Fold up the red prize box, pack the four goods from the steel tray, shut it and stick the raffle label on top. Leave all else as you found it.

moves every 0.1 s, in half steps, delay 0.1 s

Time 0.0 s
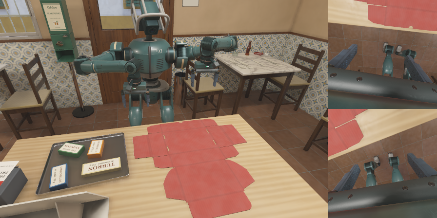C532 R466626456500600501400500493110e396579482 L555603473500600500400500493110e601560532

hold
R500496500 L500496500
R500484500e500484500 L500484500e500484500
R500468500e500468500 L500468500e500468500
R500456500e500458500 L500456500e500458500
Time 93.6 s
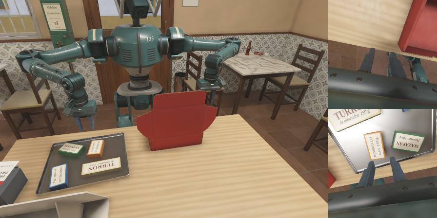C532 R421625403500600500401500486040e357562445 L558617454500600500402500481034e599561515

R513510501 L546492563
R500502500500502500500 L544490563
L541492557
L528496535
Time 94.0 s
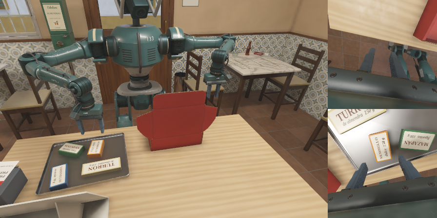C532 R425628404500600500400500490072e360564441 L568616468500600500402500481034e599559535

hold
L500500500
hold
hold
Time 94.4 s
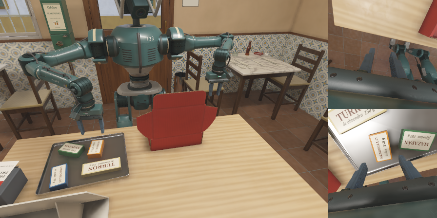C532 R425628404500600500401500490072e360564441 L571615471500600500402500481034e597559542

hold
hold
L502500501
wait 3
R500538493500500500494
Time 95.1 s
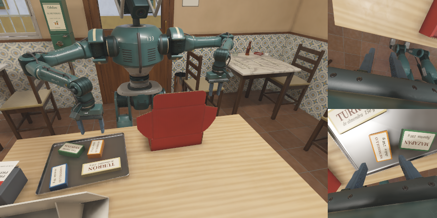C532 R425628404500600500401500490072e360564441 L571615471500600500402500481034e597559542

R500572488
R502576489
R501560494
R501550498
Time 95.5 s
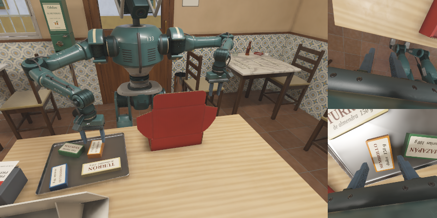C532 R425641402500600500401500490066e362569440 L571615471500600500402500481034e597559542

R499542497e507510497
R498526499
hold
hold
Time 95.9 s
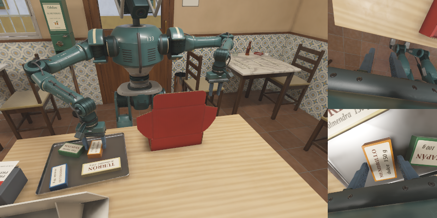C532 R425649402500600500401500490066e364572440 L571615471500600500402500481034e597559542

R502498501500500500476
hold
hold
R500500500
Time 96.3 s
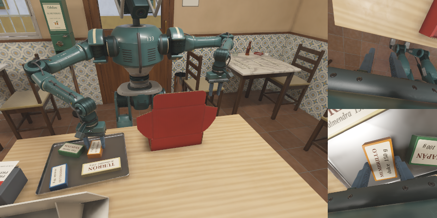C532 R425648402500600500401500490055e364572440 L571615471500600500402500481034e597559542

hold
hold
R502474501
R506446501
R527426505
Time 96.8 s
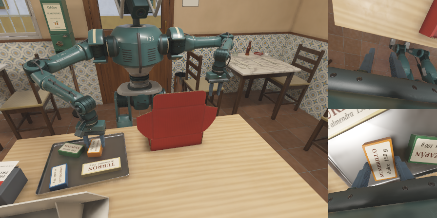C532 R425645402500600500401500490054e364571440 L571615471500600500402500481034e597559542

R547420512
R562422521
R569434532500498500500e537470473
R579454552500494500500
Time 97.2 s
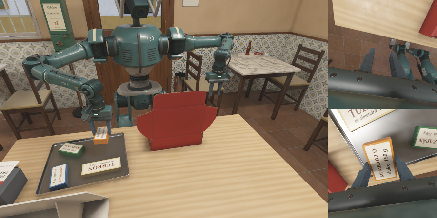C532 R436628405500600500401500490054e367566437 L571615471500600500402500481034e597559542

R587474566500492500500
R595490559500492500500
R605498546501494498500
R614502528501496498500
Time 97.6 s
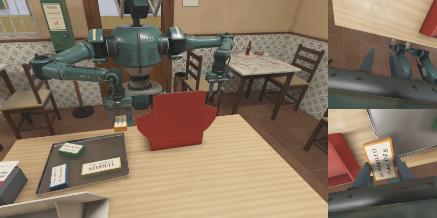C532 R456623418500600500401500484054e380563430 L571615471500600500402500481034e597559542

R617504511500496500500e611502473
R617506503e615500483
R617506500e616502493 L500500500
R617506500498498499500e617506503
